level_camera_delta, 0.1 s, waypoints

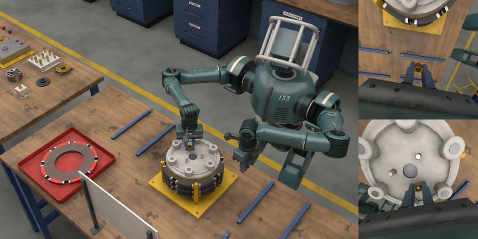R 6 1305 1238, 0 100 0, -100 0 -3, 18. L 223 1258 1077, 0 100 -1, 71 0 70, 18. Base. Camera 1490, -2 68 74, 100 3 0

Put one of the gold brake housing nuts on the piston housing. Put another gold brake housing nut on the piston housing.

R500502500500573500482 L499500500500500500482 B500500500
